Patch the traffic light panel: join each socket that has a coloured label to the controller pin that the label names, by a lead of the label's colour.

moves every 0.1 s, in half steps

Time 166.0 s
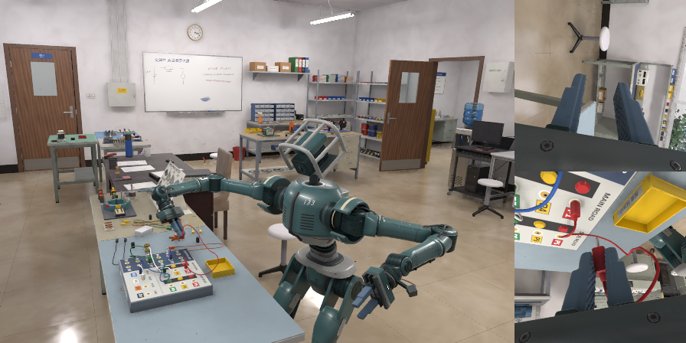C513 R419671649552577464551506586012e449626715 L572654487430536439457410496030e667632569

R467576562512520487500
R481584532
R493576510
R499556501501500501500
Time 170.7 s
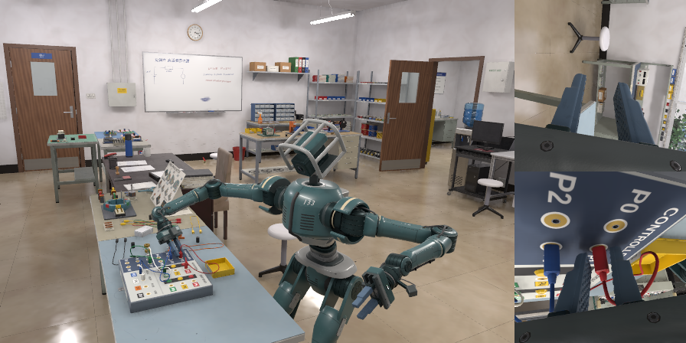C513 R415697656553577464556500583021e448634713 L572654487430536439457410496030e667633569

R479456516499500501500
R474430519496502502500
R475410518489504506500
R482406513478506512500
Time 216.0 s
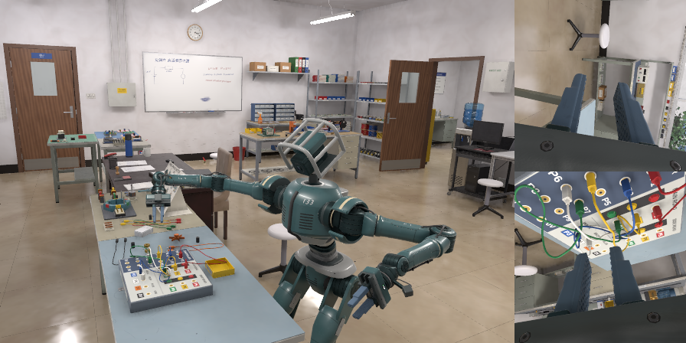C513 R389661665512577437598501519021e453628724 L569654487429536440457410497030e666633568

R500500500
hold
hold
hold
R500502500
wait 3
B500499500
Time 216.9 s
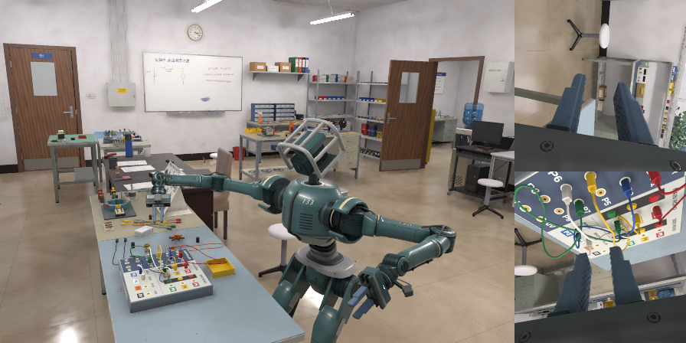C513 R389661665512576437598501519021e453628724 L569654487429536440457410497030e666633568

B499497500
B498493500
B497489500
B496486500
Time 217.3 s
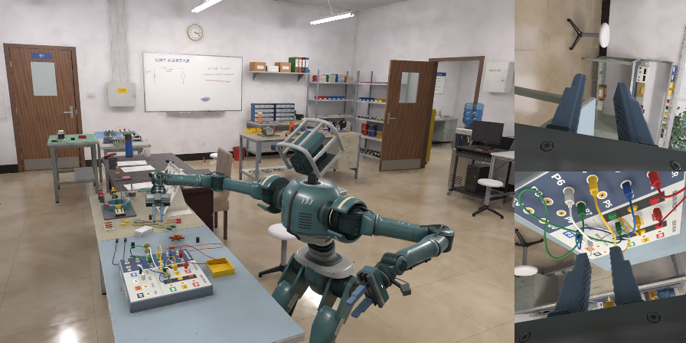C513 R388661667512577437598501519021e451628726 L568654489429536440457410497030e664633571

B495483500
B495480501
B494477501
B493474501
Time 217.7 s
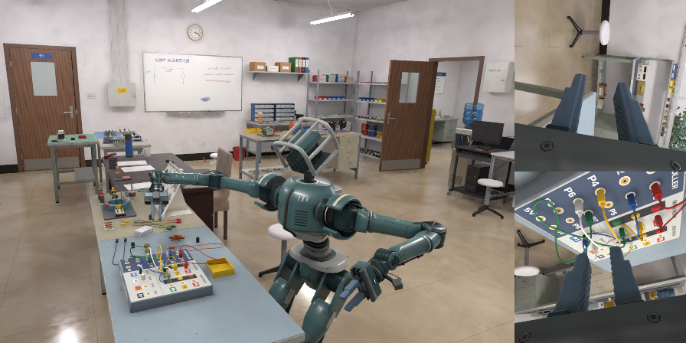C513 R384661674512576437598501520021e448628734 L564654497429536439457410497030e661633579

B492471500
B492469500
B491468500
B490466501
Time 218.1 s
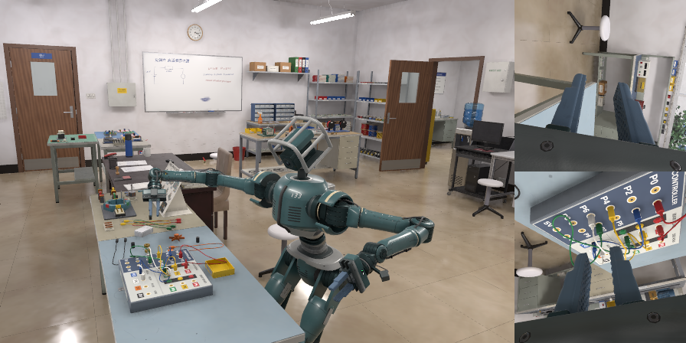C513 R378661687512576437598500520021e442628746 L559654509429536439457410497030e655633591

B490464501
B490462501
B490461501
B489460501
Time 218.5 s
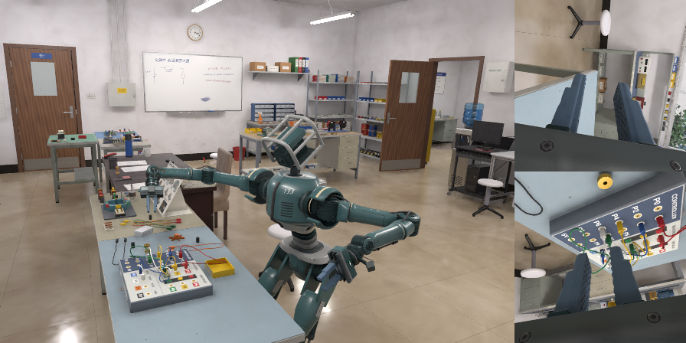C513 R371661701512576437598501520021e435628760 L552654524429536439457410497030e648633606

B489460501
B489461500
B490461500
B490461501
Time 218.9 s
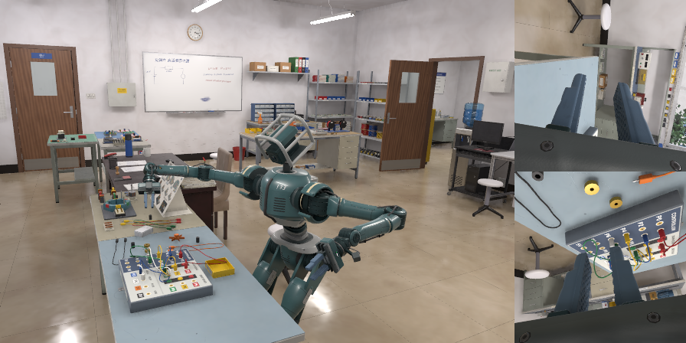C513 R363661717513576437598501520021e427628776 L545654540429536439457410497030e641633622

B490461501
B489463501
B490464501
B491466501
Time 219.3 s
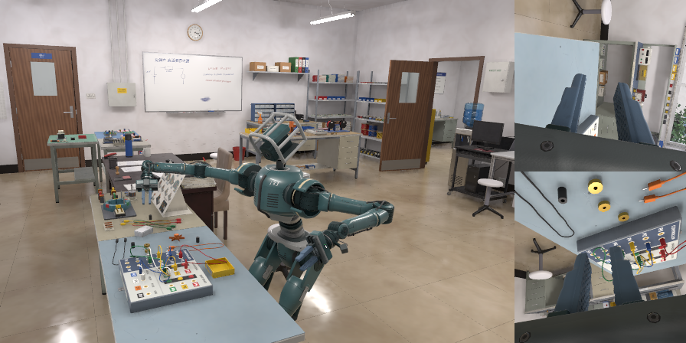C513 R356661731513576437598501520021e420628791 L538654556430536439457410496030e634633638

B492468500
B492471500
B492473500
B493476501
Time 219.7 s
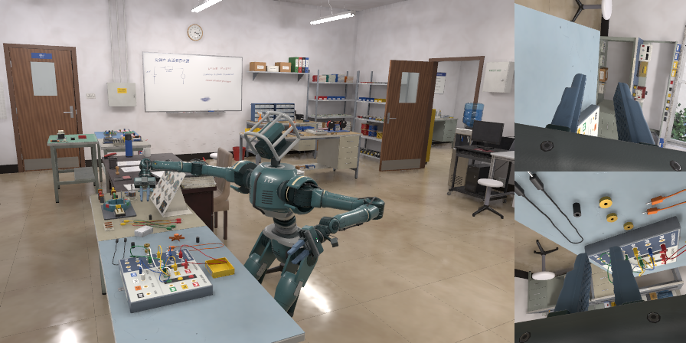C513 R350661743513576437598501520021e414628803 L532654568430536439457410496030e628633650

B494478501
B495481500
B496485500
B497488500
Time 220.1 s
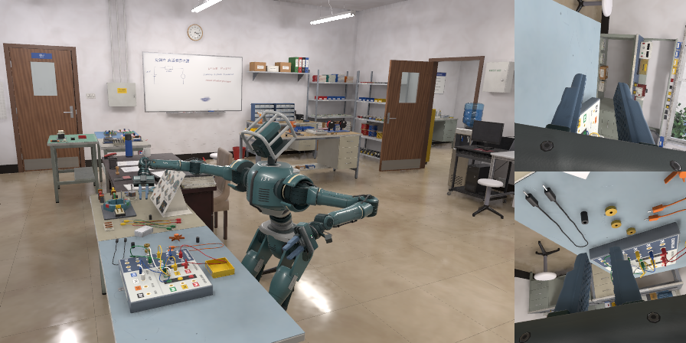C513 R347661751513576437598501521021e410628811 L529654575430536439457410496030e625633658

B498491500
B498495500
hold
hold
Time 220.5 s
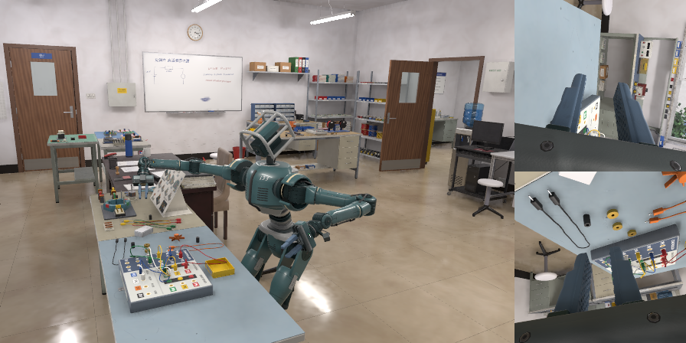C513 R346661753513576437598501521021e409628813 L528654578430536439457410496030e624633660

hold
hold
hold
hold
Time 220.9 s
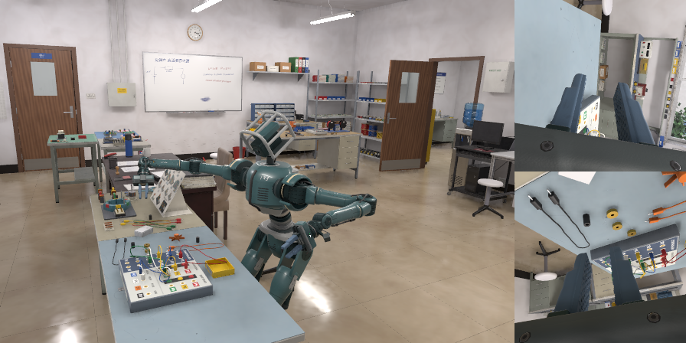C513 R346661753513576437598501521021e409628813 L528654578430536439457410496030e624633660

R506482503500494503509
R512464505500486508500
R517452508498472517500
R523452510497458524500
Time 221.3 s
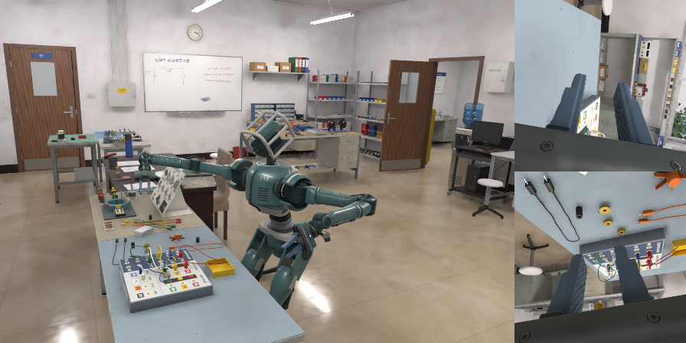C513 R348654754516577438593509535030e409627813 L528654578430536439457410496030e624633660

R529458513497450530500
R533466514496448531500
R536478517494446530500
R536486517494446527500
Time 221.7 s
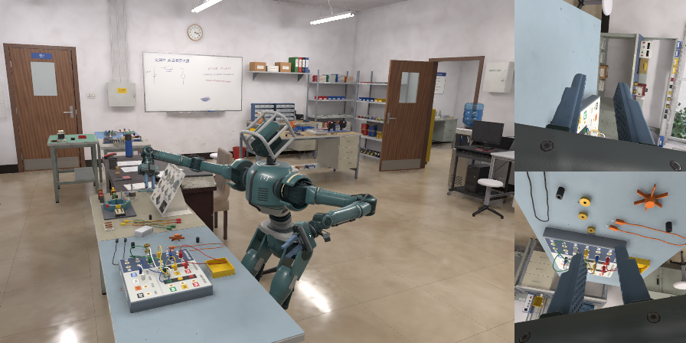C513 R356647758522579443569530566030e410626815 L528654578430536439457410496030e624633660

R536492517492446526500
R535496516491446527500
R532504516490446526500
R532510516488448524500
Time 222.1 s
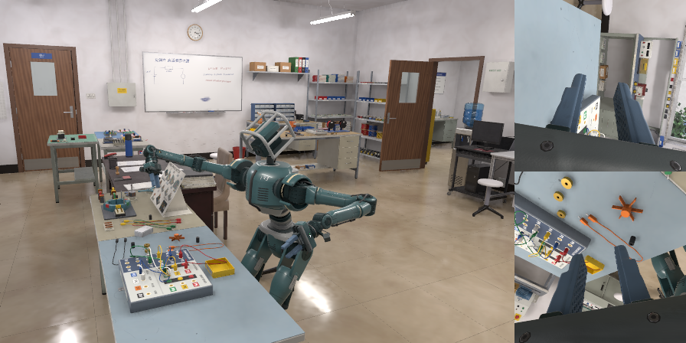C513 R363647761528580447531545584030e412626818 L528654578430536439457410496030e624633660

R529514513487448523500
R524518512487448523500
R522522509487446523500
R517524508487448523500
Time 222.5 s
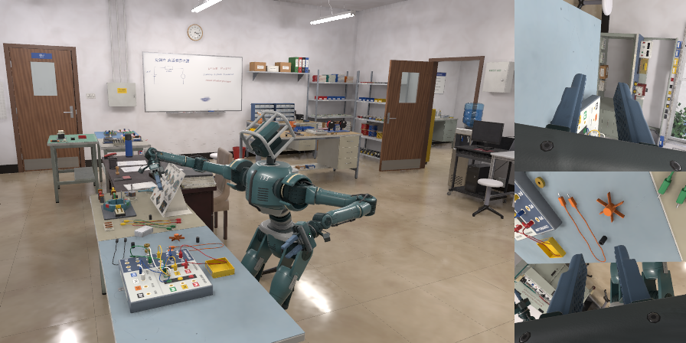C513 R368651763534580451489555583030e414627821 L528654578430536439457410496030e624633660

R514526508485448522500
R513528507484448520500
R510530504482450519500
R507530504482450519500
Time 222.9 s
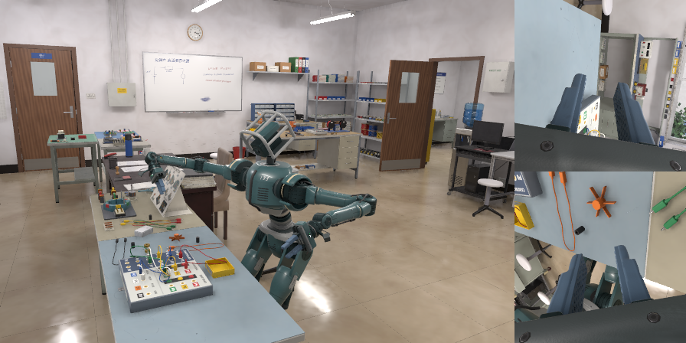C513 R370657765540580456452560564030e415628821 L528654578430536439457410496030e624633660

R507528504482450519500
R507530504481450518500
R506530503479450516500
R504530501479450516500
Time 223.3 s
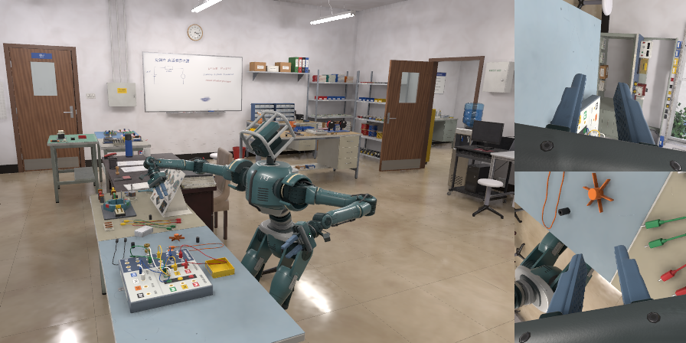C513 R372664765546579460426559532030e414630820 L528654578430536439457410496030e624633660

R504530501479450516500
R504530501478450515500e493500490
R504532501476450514500
R501532501476450514500
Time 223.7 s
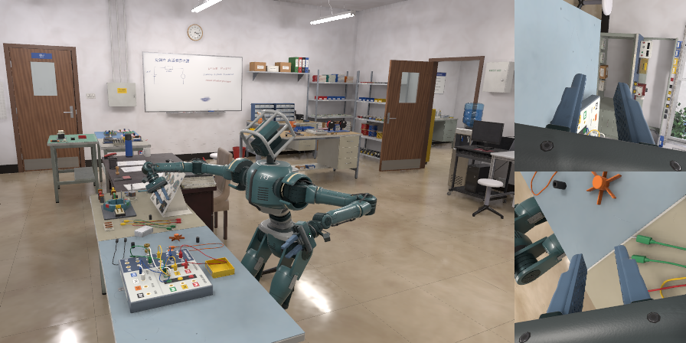C513 R373670766552578465415553493030e412630818 L528654578430536439457410496030e624632660

R504534501475450512500
R504532501472452512500
R504534501472452512500
R503536500474452511500
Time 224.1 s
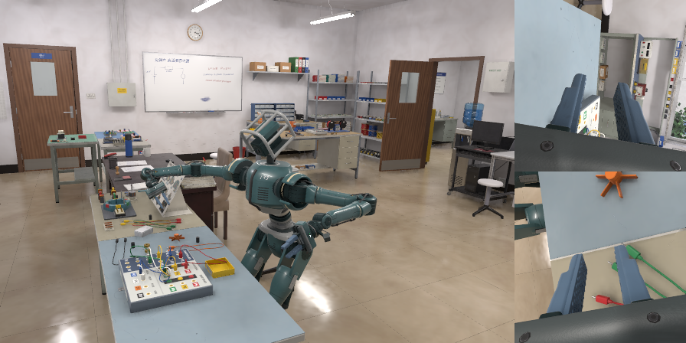C513 R374678766557576469421540453030e411633815 L528654578430536439457410496030e624632660

R503536500474454511500
R504538501472454510500
R506540503471454508500
R506542500471454508500
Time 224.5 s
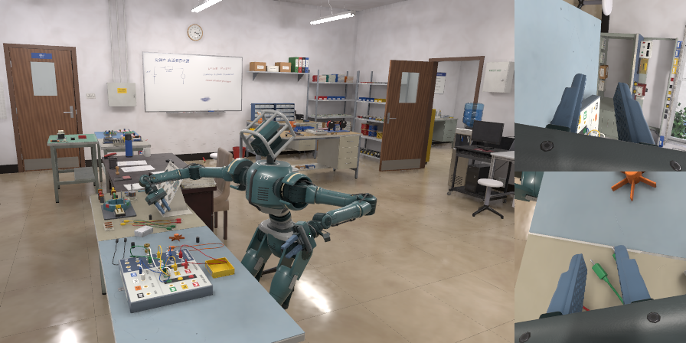C513 R375686766562574474441523423030e409636812 L528654578430536439457410496030e624632660

R507546498469454510500e494512486
R508550500471456508500e492512485
R510554498475464507500
R508556497480474504500
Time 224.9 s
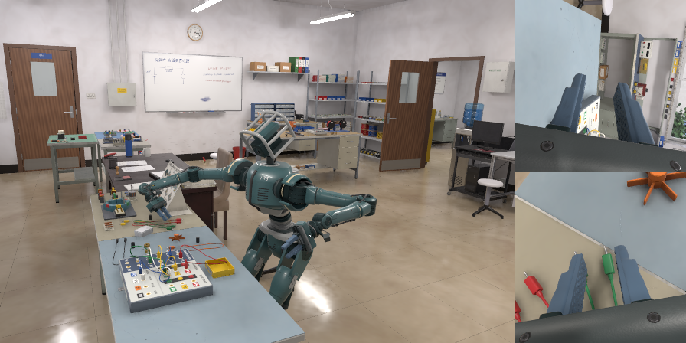C513 R377697766566572478465503406030e407639808 L528654578430536439457410496030e624633660

R508550497490486502500
R507538498
R506522500500498500500
hold
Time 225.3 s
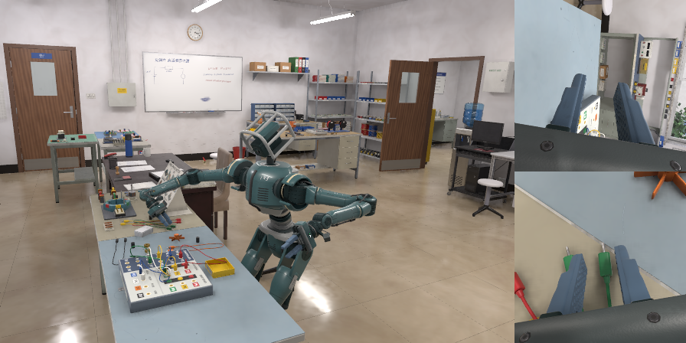C513 R378704766567572479470500405030e407642807 L528654578430536439457410496030e624633660

hold
hold
hold
R500510497499510501500
R500522497499516501500
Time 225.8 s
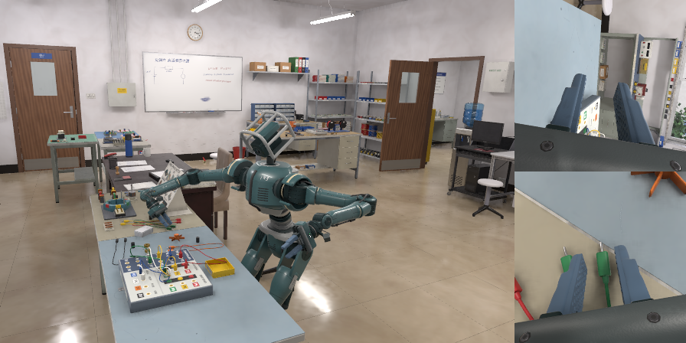C513 R378705765565572476466500406030e407643807 L528654578430536439457410496030e624633660

R501524499500512500500
R500522500
R499518499
R500514500
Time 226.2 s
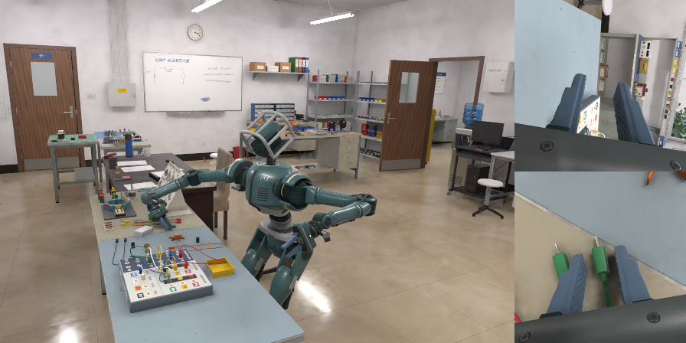C513 R378710765564572474462500407030e408644807 L528654578430536439457410496030e624633660

R500508500
hold
hold
R500506500500500500470
hold
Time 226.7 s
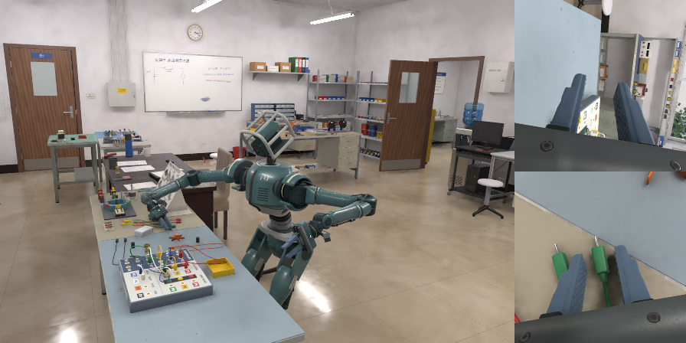C513 R378710765565572474462500407028e407644807 L528654578430536439457410496030e624633660

hold
hold
hold
hold
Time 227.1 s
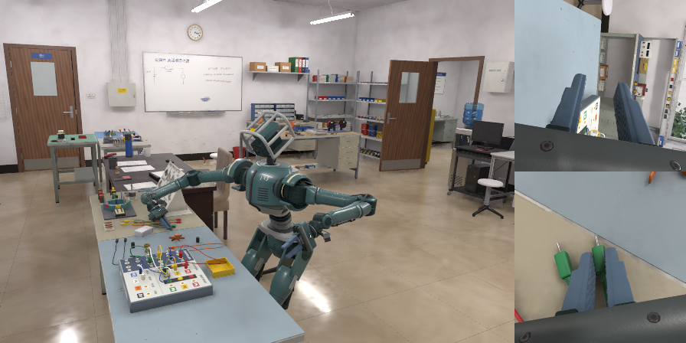C513 R378710766565572474462501407012e407645806 L528654578430536439457410496030e624633660

R501496496
R500478497
R493448502502500504500
R485422505503500508500
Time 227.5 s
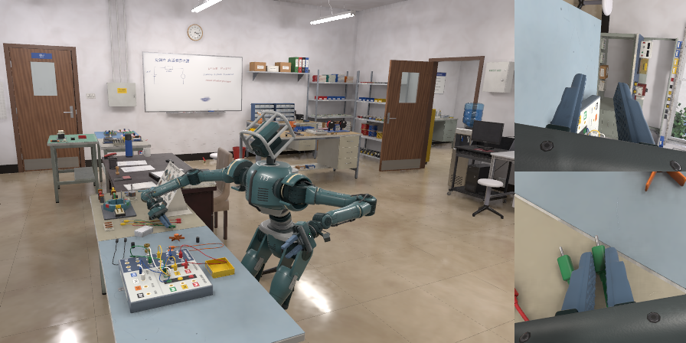C513 R377704765564573474462500407012e408642809 L528654578430536439457410496030e624633660

R471408508506500514500
R459408511509500517500
R451412515512502519500
R447414516512504525500
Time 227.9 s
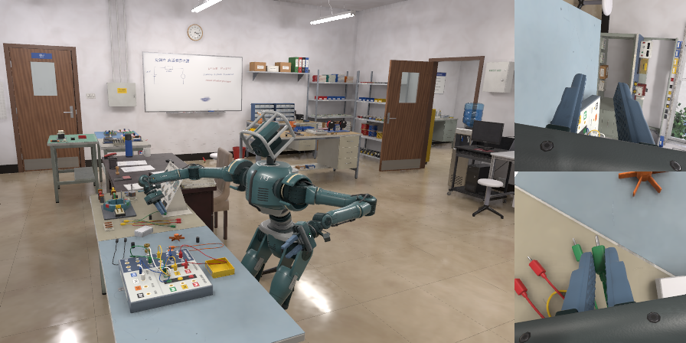C513 R369685768554581478462501408012e408636810 L528654578430536439457410496030e624633660

R444416516514504529500
R441418516515506531500
R440422515514510532500
R440424518513514533500
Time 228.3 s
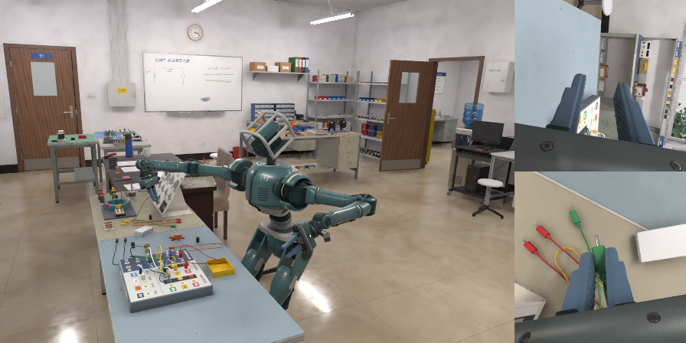C513 R357667771534593485457501410012e406629808 L528654578430536439457410496030e624633660

R441422519514518535500e498464493
R443422515513520536500
R445424515511522538500
R448424515510524536500
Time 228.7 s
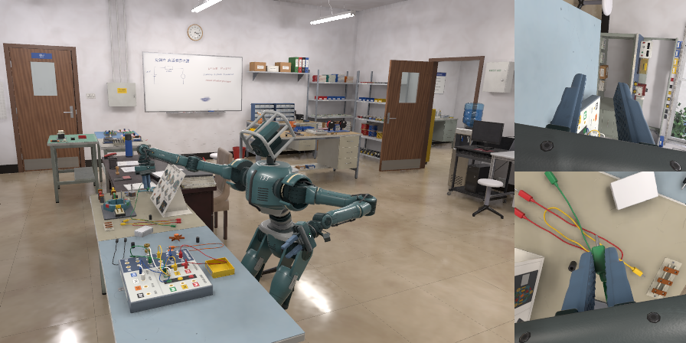C513 R344651775506599491444496417012e406623807 L528654578430536439457410496030e624632660

R451420515508526538500
R455418513507528539500
R459416511504528539500
R464414510504530539500
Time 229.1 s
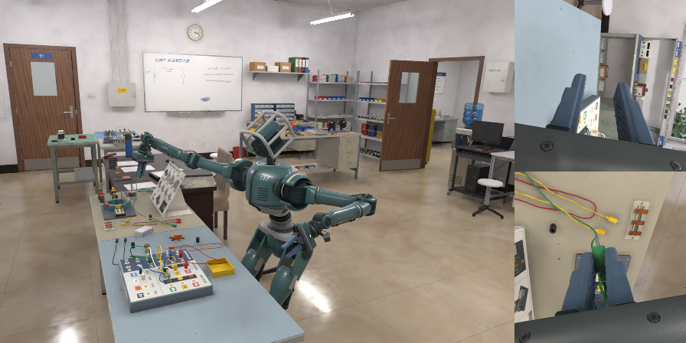C513 R335633777477597497432482429012e406617806 L528654578430536439457410496030e624632660

R468414508504530539500
R472412507503528538500
R475410507501528540500
R478408506501528540500
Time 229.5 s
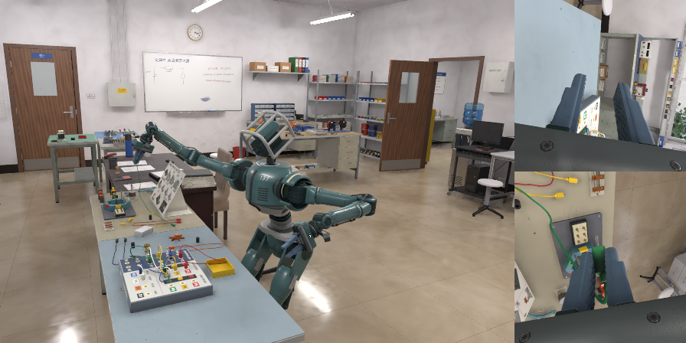C513 R328614779450586507426462444012e407613805 L528654578430536439457410496030e624632660

R482408505501526540500
R485406505501524540500
R486404503500522538500
R487402505500520538500
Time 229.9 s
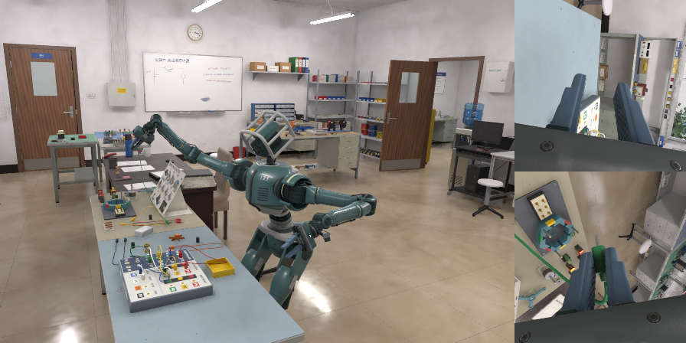C513 R325594780430569518431441457012e407608802 L528654578430536439457410496030e624632660

R487402505500518538500
R487400505500516535500
R486400503500512533500
R486400503500510533500
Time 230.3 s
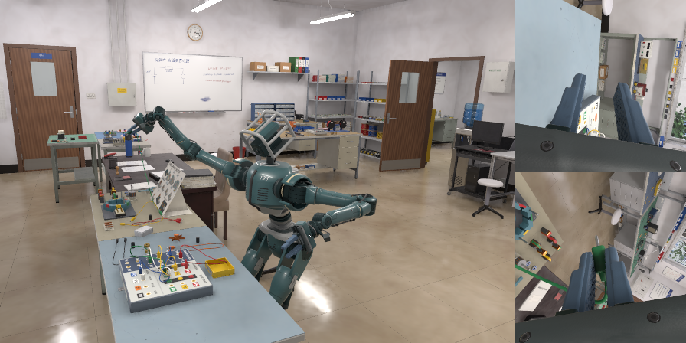C513 R322572781417549527444425465012e407601797 L528654578430536439457410496030e624632660

R486406503501510528500
R487414502501508523500e516450471
R490428502501504517500e520450478
R493442505499502513500e519458482
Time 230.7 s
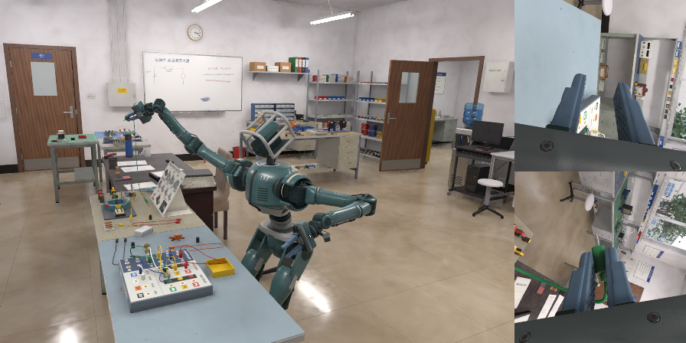C513 R319554782412534532456416468012e410591791 L528654577430536439457410496030e624633660

R494460503499502510500e512470484
R496474499e509478487
R497486500e507488493
Re503494497
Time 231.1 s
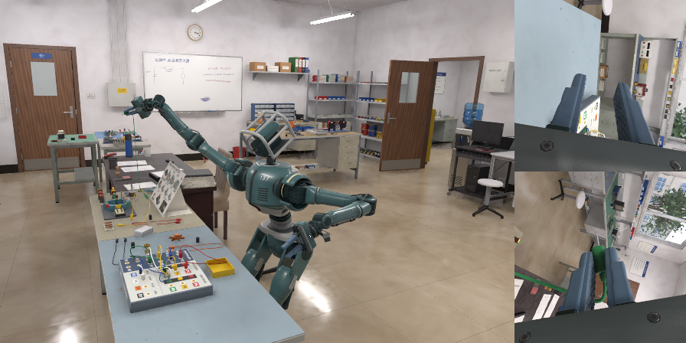C513 R319547782410531532459414469012e412586788 L528654578430536439457410496030e624632660

R500500500
hold
hold
hold
